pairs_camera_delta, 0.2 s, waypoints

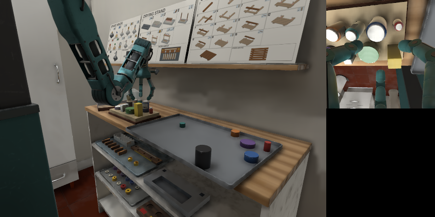R -111 -61 913, -6 96 28, 13 29 -95, 67, tips 0 -42 153, 36 21 152, -36 21 153. Camera 287, -1 -97 -25

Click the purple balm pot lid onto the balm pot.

position x=+50 y=+5 z=-20 rotation rx=-0.3 ry=+4.1 rz=+0.5 index index_x=+0 index_y=-1 index_z=+0 middle middle_x=+0 middle_y=+0 middle_z=+0
